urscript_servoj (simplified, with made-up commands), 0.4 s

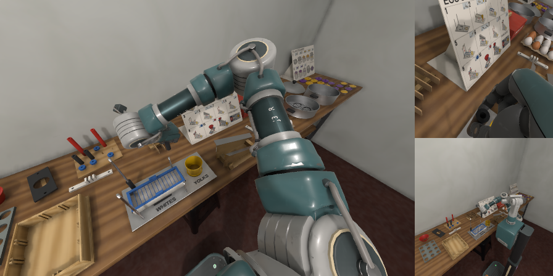R joints 113 32 -118 115 -111 98 -18, 538 -135 219, 33 4 -94, 24 -97 5, 4, tips 16 34 124, 16 62 125, 6 45 63, -10 43 56, -22 42 51. Torso joints 740. Base. Head -35 45. Camera 121 -50 624, 58 -40 -71, -57 -82 0
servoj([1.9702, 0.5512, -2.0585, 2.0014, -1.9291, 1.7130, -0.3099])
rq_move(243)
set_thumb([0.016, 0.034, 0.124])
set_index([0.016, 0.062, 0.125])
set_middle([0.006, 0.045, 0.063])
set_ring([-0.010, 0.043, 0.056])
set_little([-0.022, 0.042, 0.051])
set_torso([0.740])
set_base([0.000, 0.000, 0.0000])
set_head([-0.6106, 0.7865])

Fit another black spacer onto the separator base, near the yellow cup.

servoj([1.9153, 0.5439, -2.0869, 1.9965, -1.9816, 1.6882, -0.2738])
rq_move(255)
set_thumb([0.017, 0.050, 0.119])
set_index([0.018, 0.046, 0.120])
set_ring([-0.011, 0.043, 0.055])
set_base([0.000, 0.000, -0.0002])
